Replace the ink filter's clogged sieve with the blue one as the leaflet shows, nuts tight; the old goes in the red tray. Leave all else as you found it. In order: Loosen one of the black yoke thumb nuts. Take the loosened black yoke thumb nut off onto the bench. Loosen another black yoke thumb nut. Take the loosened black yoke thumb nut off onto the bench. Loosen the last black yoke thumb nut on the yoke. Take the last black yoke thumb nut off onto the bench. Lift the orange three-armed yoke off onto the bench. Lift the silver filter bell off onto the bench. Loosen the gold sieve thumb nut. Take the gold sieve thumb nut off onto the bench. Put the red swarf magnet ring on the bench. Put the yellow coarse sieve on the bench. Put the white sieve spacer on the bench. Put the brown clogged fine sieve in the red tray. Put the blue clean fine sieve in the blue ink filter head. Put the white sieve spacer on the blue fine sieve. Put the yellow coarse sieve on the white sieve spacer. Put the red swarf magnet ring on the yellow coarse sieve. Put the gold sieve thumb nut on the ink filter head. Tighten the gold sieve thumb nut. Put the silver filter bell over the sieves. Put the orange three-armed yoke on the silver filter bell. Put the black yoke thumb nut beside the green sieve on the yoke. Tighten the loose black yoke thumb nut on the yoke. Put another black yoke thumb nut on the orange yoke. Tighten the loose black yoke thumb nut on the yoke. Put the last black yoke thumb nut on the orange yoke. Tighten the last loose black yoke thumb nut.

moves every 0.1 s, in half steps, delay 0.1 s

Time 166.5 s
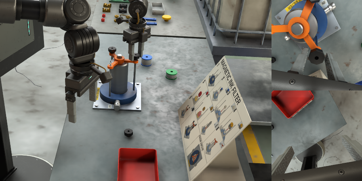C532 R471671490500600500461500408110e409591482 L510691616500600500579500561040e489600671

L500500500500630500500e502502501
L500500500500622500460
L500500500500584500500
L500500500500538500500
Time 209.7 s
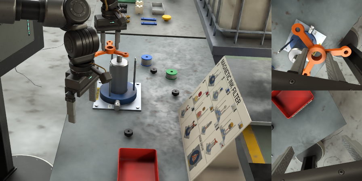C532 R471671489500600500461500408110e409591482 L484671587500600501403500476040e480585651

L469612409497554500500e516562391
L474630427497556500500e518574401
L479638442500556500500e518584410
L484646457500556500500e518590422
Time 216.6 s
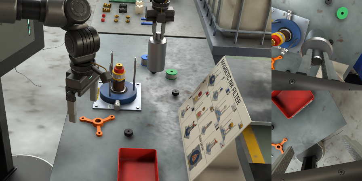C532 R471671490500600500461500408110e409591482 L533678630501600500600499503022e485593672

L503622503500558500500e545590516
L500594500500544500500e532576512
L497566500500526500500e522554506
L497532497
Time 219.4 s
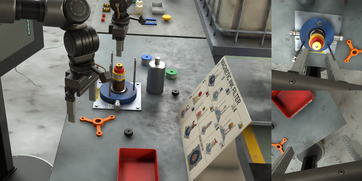C532 R471670490500600500461500408110e409591482 L493690616500600501486501401040e486595673

L499572502
L497536500
hold
hold
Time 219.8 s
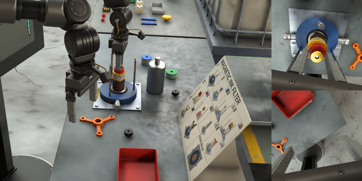C532 R471671490500600500461500408110e409591482 L493702616500600500486500401040e492604671

L500500500
L500500500500500500460
hold
hold
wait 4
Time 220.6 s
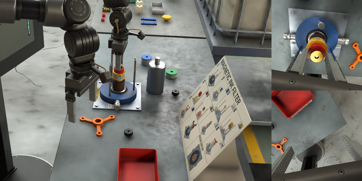C532 R471671490500600500461500408110e409591482 L493702616500600500486500401033e492605671

hold
L500500500500498500500
L500500500500466500500
L500500500500420500500
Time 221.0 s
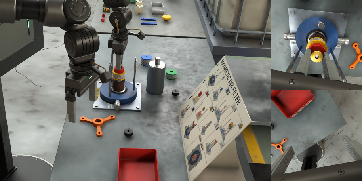C532 R471670490500600500461500408110e409591482 L493702616500600500487500401027e492605671

L500500500500386500500e502504501
L500500500500374500500
L500500500500374500500
L500500500500372500500
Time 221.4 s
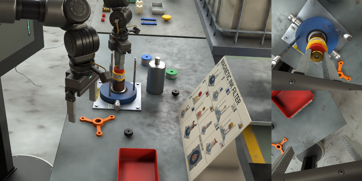C532 R471670490500600500461500408110e409591482 L493702616500600500556500417027e492605671

L500500500500372500500e502504501
L500500500500372500500
L500500500500372500500
L500500500500372500500
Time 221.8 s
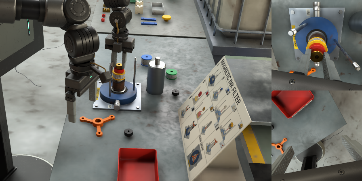C532 R471670490500600500461500408110e409591482 L493702616500600500599500487027e493607672

L500500500500372500500e503506500
L500500500500372500500
L500500500500372500500
L500500500500372500500e501504498
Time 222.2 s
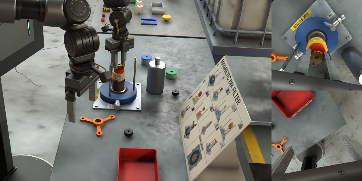C532 R471670490500600500461500408110e409590482 L493702616500600500576500565027e493608672

L500500500500372500500
L500500500500372500500
L500500500500374500500e502504501
L500500500500374500500
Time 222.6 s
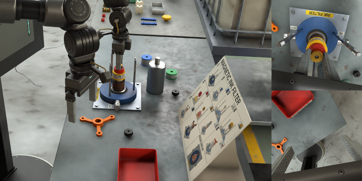C532 R471671490500600500461500408110e409590482 L493702616500600500502500600027e494610673

L500500500500372500500
L500500500500372500500
L500500500500374500500e502504501
L500500500500372500500
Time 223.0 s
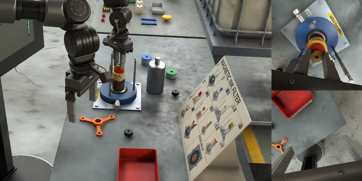C532 R471671490500600500461500408110e409591482 L493702616500600500426500568027e495611673

L500500500500374500500
L500500500500372500500e503508500
L500500500500372500500
L500500500500372500500
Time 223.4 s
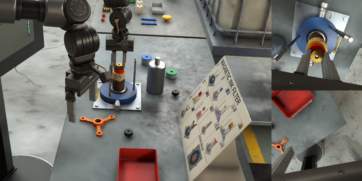C532 R471670490500600500461500408110e409591482 L493702616500600500401500490027e495612673

L500500500500374500500e502504501
L500500500500374500500
L500500500500406500500
L500500500500452500500
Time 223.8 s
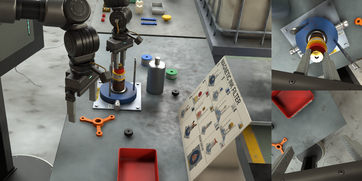C532 R471670490500600500461500408110e409590482 L493702616500600500440500420027e495613674

hold
hold
L500500500500500500510
L500500500500500500507
hold
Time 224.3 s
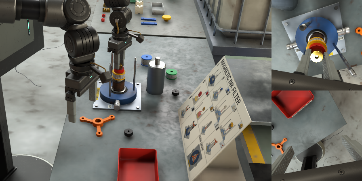C532 R471670490500600500461500408110e409590482 L493702616500600500450500413027e495614674

hold
hold
L500500500500536500500
L500500500500584500500e497492497
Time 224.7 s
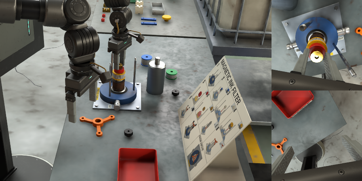C532 R471671490500600500461500408110e409590482 L493702616500600500449500414034e495614674

L500500500500622500500
L500498500500634500500
L500498500500634500500e497490497
L500500500500636500500
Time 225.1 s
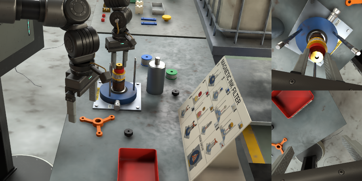C532 R471671490500600500461500408110e409591482 L493702616500600500403500474034e495613673

L500500500500636500500
L500500500500636500500e497492497
L500500500500634500500
L500500500500634500500
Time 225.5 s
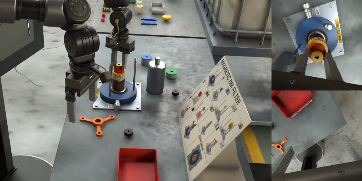C532 R471671490500600500461500408110e409590482 L493702616500600500420500559034e495611673

L500500500500636500500e497492500
L500498500500638500500
L500498500500636500500
L499500502500634500500e496492499
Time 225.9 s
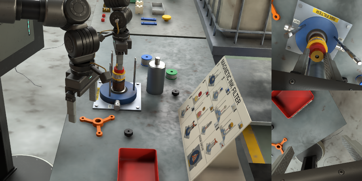C532 R471671490500600500461500408110e409591482 L493702616500600500496500600034e494610672

L500500500500636500500
L500500500500638500500
L500498500500636500500e497492500
L500500500500636500500
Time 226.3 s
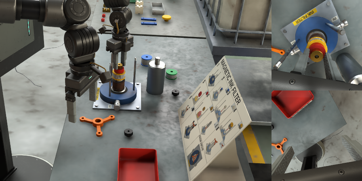C532 R471670490500600500461500408110e409591482 L493702616500600500576500565034e494609672

L500500500500636500500e496490499
L500500500500636500500
L500500500500636500500
L499500502500632500466e497492500
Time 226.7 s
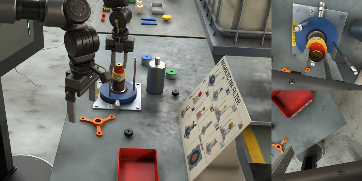C532 R471671490500600500461500408110e409591482 L493702616500600500598500481034e493607672

L499500502500600500500
L500498500500552500500
hold
hold
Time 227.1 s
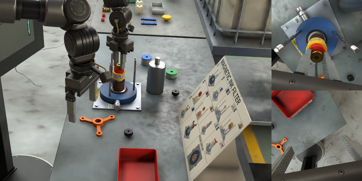C532 R471670490500600500461500408110e409591482 L493702616500600500573500432026e492606672

L498498499500464500500
L500498500500416500500
L500498500500378500500e502504501
L501498498500366500500
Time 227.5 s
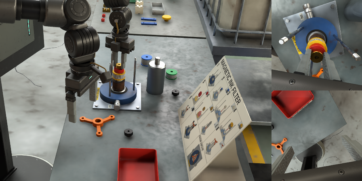C532 R471671490500600500461500408110e409591482 L493702616500600500592500460026e493607672

L501498498500364500500
L501498498500364500500e503504503
L501498498498364499500
L501498498498364499500
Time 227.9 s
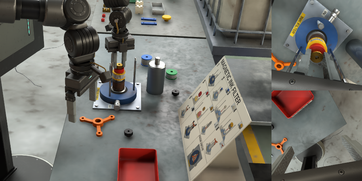C532 R471670490500600500461500408110e409591482 L493702616500600500589500546026e493608672

L501498498498364499500e502506504
L503498500498362499500
L503498500498364499500
L503498500498364499500e500504500
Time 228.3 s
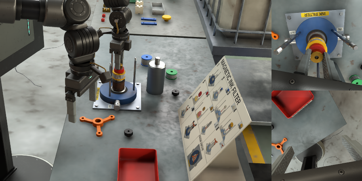C532 R471671490500600500461500408110e409591482 L493702616500600500519500598026e494609672

L503498500500364500500
L503498500501362498500
L503498500501364498500e503506500
L502498501501364498500
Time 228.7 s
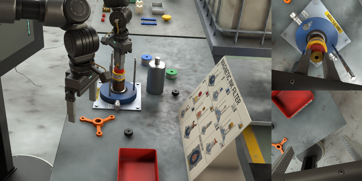C532 R471670490500600500461500408110e409591482 L493702616500600500435500576026e494611673

L502498501501364498500e502502501
L502498501500364500500
L502498501500362500500
L502498501500364500500e502504501
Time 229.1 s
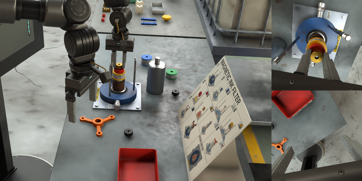C532 R471671490500600500461500408110e409590482 L493702616500600500400500496026e495612673

L502498501500366500500
L502498501500366500500e494486498
L499498502500398500500e491480495
L499498502500448500500
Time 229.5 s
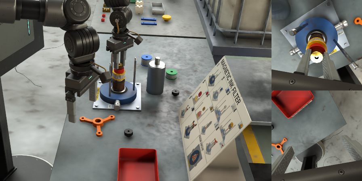C532 R471671490500600500461500408110e409590482 L493702616500600500439500420026e495613674

hold
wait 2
L499498502500500500510
L499498502500500500507
hold
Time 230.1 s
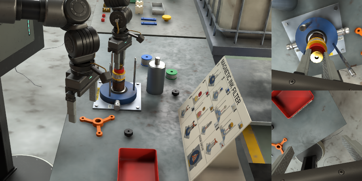C532 R471671490500600500461500408110e409591482 L493702616500600500450500413026e494610673

L500500500
L500500500500514500500
L500500500500560500500
L500500500500604500500e497492495
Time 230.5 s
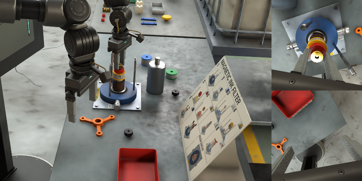C532 R471670490500600500461500408110e409591482 L493702616500600500448500414033e494610673

L500500500500630500500
L500500500501636498500
L500500500500636500500e497492495
L500500500500636500500
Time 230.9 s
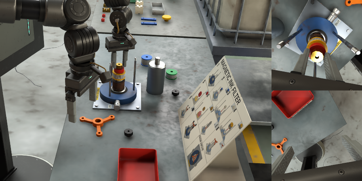C532 R471670490500600500461500408110e409590482 L493702616500600500403500474033e494609673

L500498500500636500500
L500500500500636500500e497492497
L500500500500634500500
L500500500500636500500
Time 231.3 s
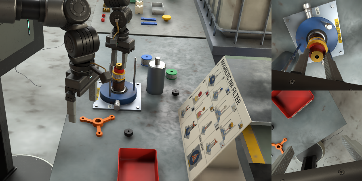C532 R471671490500600500461500408110e409590482 L493702616500600500419500559033e493608672

L500498500500636500500e495490496
L500500500500638500500
L500500500500636500500
L498500499498636499500e496492499
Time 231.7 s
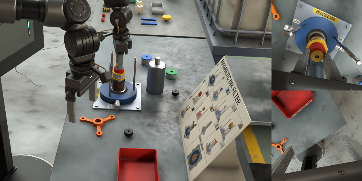C532 R471671490500600500461500408110e409591482 L493702616500600500496500600033e493606672

L500498500498636499500
L500498500500636500500
L500500500500636500500e497492497
L500500500500634500500
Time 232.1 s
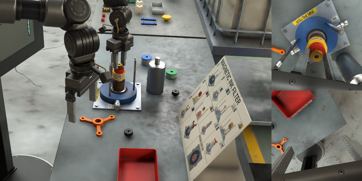C532 R471671490500600500461500408110e409591482 L493702616500600500576500565033e492605671

L500500500500636500500
L499500502500636500500e496492499
L499500502500636500500
L500500500500620500467
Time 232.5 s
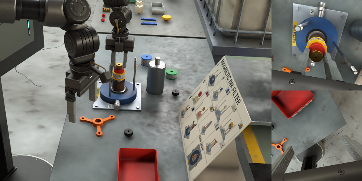C532 R471671490500600500461500408110e409591482 L493702616500600500598500481033e491604671

L500500500500576500500
L500500500
hold
L500500500500484500500
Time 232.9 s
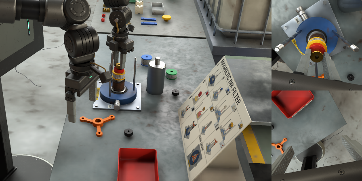C532 R471670490500600500461500408110e409591482 L493702616500600500573500431027e491603671

L500500500500440500500e498498499
L500500500500396500500
L500500500500370500500
L500500500500364500500e503506503
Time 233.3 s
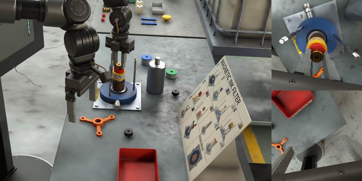C532 R471671490500600500461500408110e409591482 L493702616500600500591500460027e491603671

L500500500500362500500
L501500498500362500500
L501500498500364500500e504508501
L501500498500366500500
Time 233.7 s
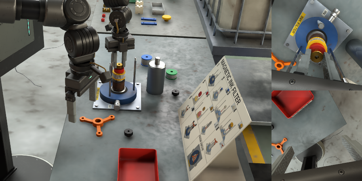C532 R471670490500600500461500408110e409591482 L493702616500600500588500547027e492605671

L501500498500366500500
L503500500500366500500e503506503
L502500501500364500500
L502500501500364500500
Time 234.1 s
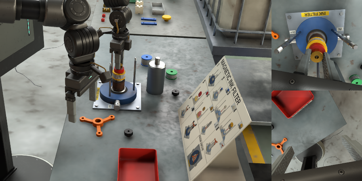C532 R471670490500600500461500408110e409591482 L493702616500600500519500598027e493606672

L502500501500364500500e502506501
L502500501501364498500
L502500501501364498500
L502500501500364500500e502506501
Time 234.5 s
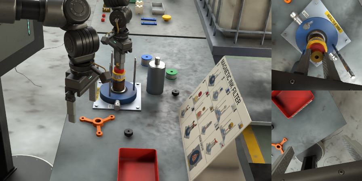C532 R471671490500600500461500408110e409591482 L493702616500600500435500576027e493607672

L502500501500364500500
L502500501500366500500
L502500501500366500500
L500500500500364500500e502504501
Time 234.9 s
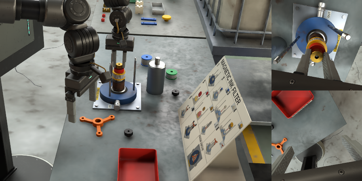C532 R471670490500600500461500408110e409591482 L493702616500600500400500496027e494609673

L500500500500364500500
L500500500500378500500
L500500500500424500500
hold
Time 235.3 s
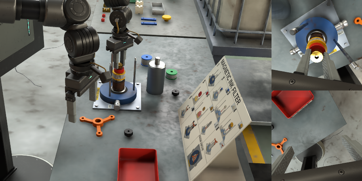C532 R471670490500600500461500408110e409591482 L493702616500600500439500421027e494610673

hold
hold
L500500500500500500510
L500500500500500500507
hold
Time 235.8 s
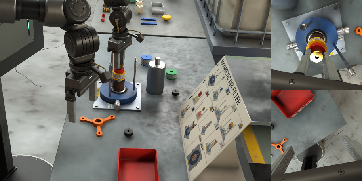C532 R471670490500600500461500408110e409591482 L493702616500600500450500413027e494611673

hold
L500500500500514500500
L500498500500560500500e497492497
L500498500500604500500
